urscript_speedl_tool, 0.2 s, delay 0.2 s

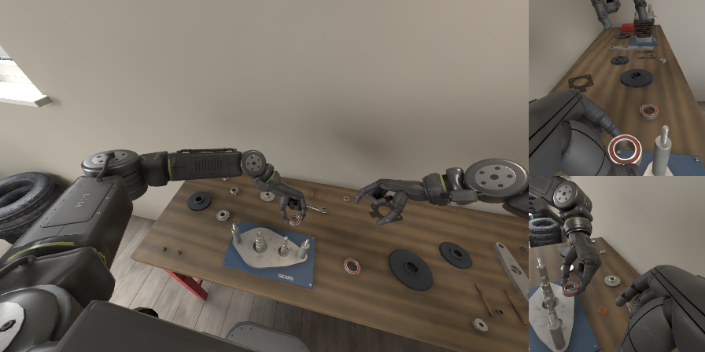R 248 371 242, -50 82 -28, -48 0 88, 37, tips 13 6 104, 13 74 105, 5 36 62, -8 34 56, -18 33 50. L 87 463 275, 14 82 -56, -97 1 -23, 18, tips 13 -18 105, 13 -59 105, 5 -38 53, -9 -36 47, -18 -35 43. Base. Camera 1430, 0 72 69, 100 0 0

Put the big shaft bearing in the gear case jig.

speedl(in_tool([0.000, 0.000, 0.000, 0.00, 0.00, 0.00]), a=5) # right
rq_move(139) # right
set_thumb([0.000, 0.000, 0.000]) # right
set_index([0.000, 0.000, 0.000]) # right
set_middle([0.000, 0.000, 0.000]) # right
set_ring([0.000, 0.000, 0.000]) # right
set_little([0.000, 0.000, 0.000]) # right
speedl(in_tool([0.000, 0.000, 0.000, 0.00, 0.00, 0.00]), a=5) # left
rq_move(247) # left
set_thumb([0.000, 0.000, 0.000]) # left
set_index([0.000, 0.000, 0.000]) # left
set_middle([0.000, 0.000, 0.000]) # left
set_ring([0.000, 0.000, 0.000]) # left
set_little([0.000, 0.000, 0.000]) # left
set_base([0.001, 0.031, 0.01])
